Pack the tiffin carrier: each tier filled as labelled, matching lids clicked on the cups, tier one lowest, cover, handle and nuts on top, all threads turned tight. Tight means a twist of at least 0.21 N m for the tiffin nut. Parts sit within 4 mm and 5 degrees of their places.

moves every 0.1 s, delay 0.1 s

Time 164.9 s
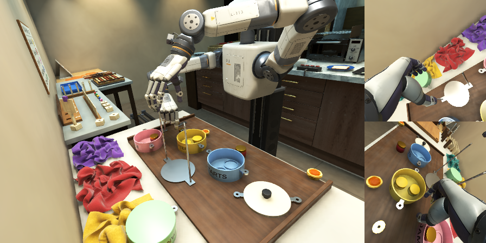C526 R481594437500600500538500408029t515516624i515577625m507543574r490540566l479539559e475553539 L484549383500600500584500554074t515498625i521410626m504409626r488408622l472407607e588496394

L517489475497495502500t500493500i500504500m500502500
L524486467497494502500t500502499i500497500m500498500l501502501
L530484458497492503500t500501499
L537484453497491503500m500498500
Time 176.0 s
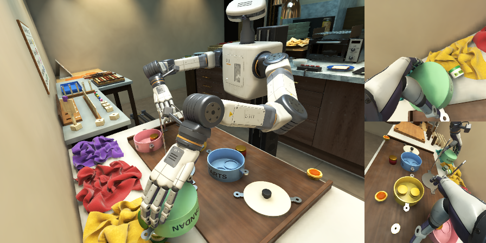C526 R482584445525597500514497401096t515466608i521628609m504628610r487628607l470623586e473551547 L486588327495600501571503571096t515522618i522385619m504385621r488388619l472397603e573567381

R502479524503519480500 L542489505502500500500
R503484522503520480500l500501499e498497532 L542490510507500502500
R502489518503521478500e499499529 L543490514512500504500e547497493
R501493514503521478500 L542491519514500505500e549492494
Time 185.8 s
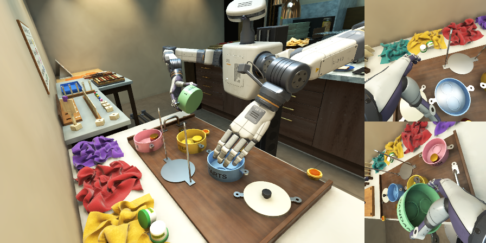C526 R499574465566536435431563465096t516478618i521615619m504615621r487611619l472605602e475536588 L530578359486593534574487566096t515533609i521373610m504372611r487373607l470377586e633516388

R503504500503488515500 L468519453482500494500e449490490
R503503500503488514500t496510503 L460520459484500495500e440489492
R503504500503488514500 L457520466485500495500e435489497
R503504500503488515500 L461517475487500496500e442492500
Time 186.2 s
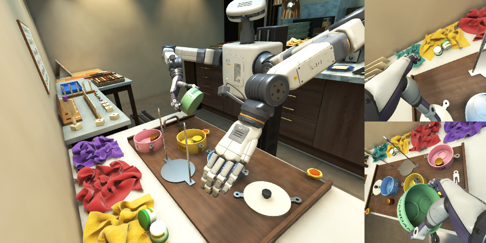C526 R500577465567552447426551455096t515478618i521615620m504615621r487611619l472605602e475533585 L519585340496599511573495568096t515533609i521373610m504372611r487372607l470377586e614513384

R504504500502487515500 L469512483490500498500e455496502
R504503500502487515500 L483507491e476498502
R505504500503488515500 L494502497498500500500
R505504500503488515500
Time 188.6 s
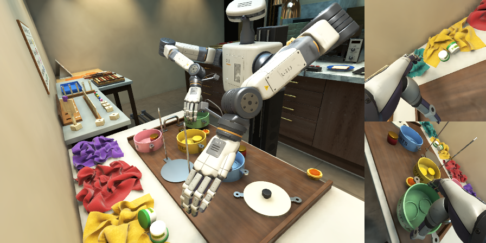C526 R510600470500600499468499405096t516478618i521615620m504615621r487611619l472605602e475524560 L508590333500600500573500568096t515533609i521373610m504372611r487372607l470377586e595510384

R501506501499500500500
R501512501497500500500
R501515502497500500500
R500512501497500500500e497510502
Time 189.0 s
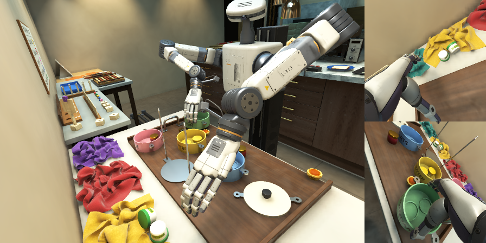C526 R510603470500600496468497405096t516478618i521615620m504615621r487611619l472605602e474527560 L509590333500600500573500568096t515533609i521373610m504372611r487372607l470377586e595511384

R500510500e498507500
R500508500 L501500500
R500505500
R500502500
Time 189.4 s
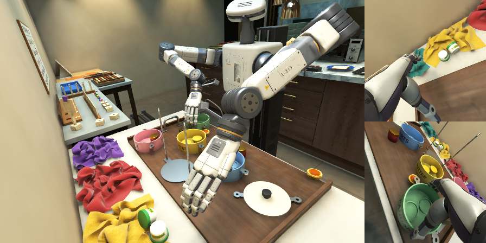C526 R510607470500600494468495405096t516478618i521615620m504615621r487611619l472605602e473530560 L509590333500600500573500568096t515533609i521373610m504372611r487372607l470377586e595510384

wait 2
Li500501501m500502501
Lt500496504i498506505m500519506r500508504l500501502
Lt502489509i496513510m500557499r500540508l501518514
Lt502483512i495518512m501573479r501579485l505559516
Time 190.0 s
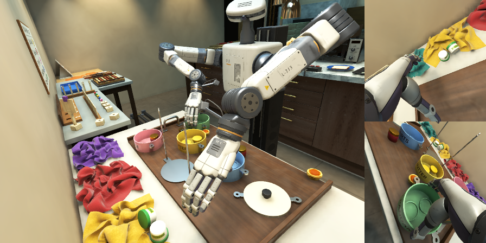C526 R510607470500600494468495405096t516478618i521615620m504615621r487611619l472605602e473531560 L509590333500600500573500568096t515532611i520376612m504383614r487377610l470378587e595510384

Lt502483510i496516509m502562459r502576463l508579489
Lr500546452l508563459
Lt499494503r501513469l504528458
Lt498498501m501502494r501502491l501505480
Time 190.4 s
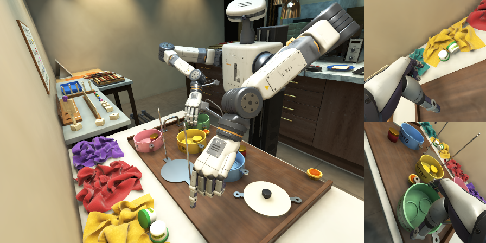C526 R510607470500600494468495405096t516478618i521615620m504615621r487611619l472605602e473531560 L509590333500600500573500568074t517513623i516393623m506455578r489459573l478461573e595510384

Lm500501498r501500498l501500497
Lr500500498l500500498
Lr500500498
Lr500500498l500500498
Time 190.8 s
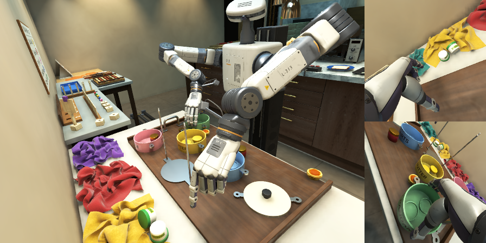C526 R510607470500600494468495405096t516478618i521615620m504615621r487611619l472605602e473531560 L509590333500600500573500568072t515512623i516394623m506456574r490460568l479461561e595510384

L502498498l500500499
L506496494499499500500
L512493489499498501500
L517490484498497501500e519505497
L523487480498497501500e524507496
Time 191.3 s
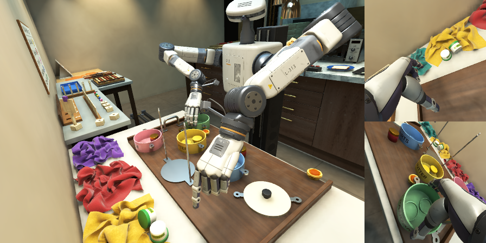C526 R510607470500600494468495405096t516478618i521615620m504615621r487611619l472605602e473531560 L511588331500600499572501569072t515512623i516394623m506456574r490460566l478461560e597511384

L528486477498496500500e528509496
L532487475498495500500e530512496
L536489475498494500500e533516496
L538492475498494501500e534521496
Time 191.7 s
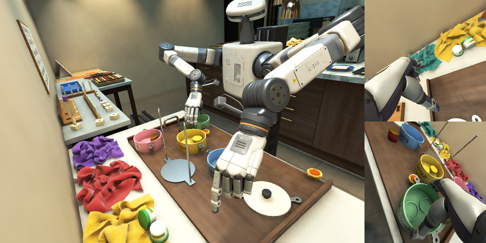C526 R510607470500600494468495405096t516478618i521615620m504615621r487611619l472605602e473531560 L521583323499600496569503573072t515512623i516394623m506456574r490460566l478461560e608514382

L539496476499494501500e534525497
L539501478500494500500e532531497
L536506481501494500500e528536496
L530511485501495500500e523540496
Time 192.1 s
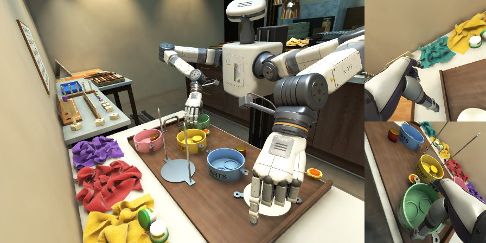C526 R510607470500600494468494405096t516478618i521615620m504615621r487611619l472605602e473531560 L537581314498600495562505578072t515512623i516394623m506456574r490460566l478461560e621524381

L524516489502496500500e516543496
L516519493503497500500e510546497
L506521498503498500500e502544496
L496521502503500500500e495544496
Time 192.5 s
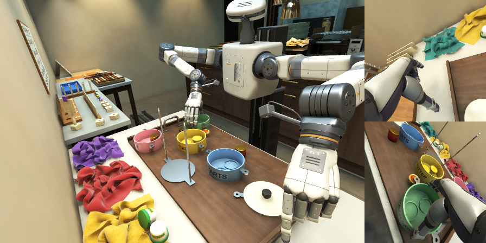C526 R510607470500600494468494405096t516478618i521615620m504615621r487611619l472605602e473531560 L547586310498600498558503582072t515512623i516394623m506456574r490460566l478461560e628541380

L487520506503501500500e487546497
L478516510504502500500e478545497
L470513513503504499500
L463506516502505499500
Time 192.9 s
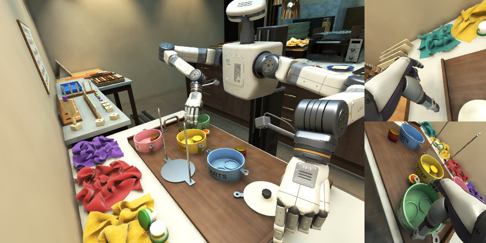C526 R510607470500600494468495405096t516478618i521615620m504615621r487611619l472605602e473531560 L543594312497600502558500581072t515512623i516394623m506456574r490460566l478461560e624558379

L459500518501505499500
L457495519500505500500e459524500
L456490520500506500500e457519501
L457486521499506500500e458514502
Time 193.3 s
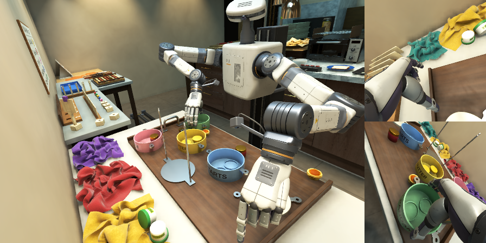C526 R510607470500600494468495405096t516478618i521615620m504615621r487611619l472605602e473531560 L527595318498600504564498577072t515512623i516394623m506456574r490460566l478461560e610569378

L460482520498506499500e461506502
L464481520498505499500e464503503
L468480518498505500500e467500503
L473481516498504500500e473499504
